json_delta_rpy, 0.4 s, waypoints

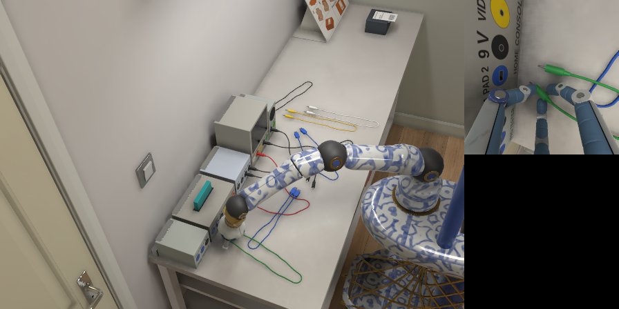R 619 364 838, 27 -9 -96, -90 34 -28, 20, tips 0 -18 146, 15 9 147, -15 9 147. Base. Camera 68 1230 2287, 35 -61 -71, -90 -43 -8

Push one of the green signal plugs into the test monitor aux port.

{"arm": {"position": {"x": 1.4, "y": -1.2, "z": -2.5}, "rotation": {"roll": -0.2, "pitch": -0.9, "yaw": 0.0}, "grip": 0.12, "thumb": {"thumb_x": 0.0, "thumb_y": -2.2, "thumb_z": 0.9}, "index": {"index_x": -3.9, "index_y": -2.1, "index_z": -0.3}, "middle": {"middle_x": 3.9, "middle_y": -3.1, "middle_z": -0.3}}, "base": {"forward": 0.1, "left": 0.0, "turn_left": 0.0}}
